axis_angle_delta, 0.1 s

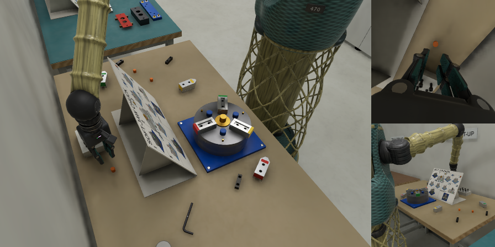R 779 -581 77, 0 1 -100, 84 -55 -1, 29. Base. Camera 1194 -179 832, -62 -18 -76, -28 96 1

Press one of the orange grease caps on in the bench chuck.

position: 0.0 0.1 -1.1; rotation: -0.27 -0.96 0.10 0.5
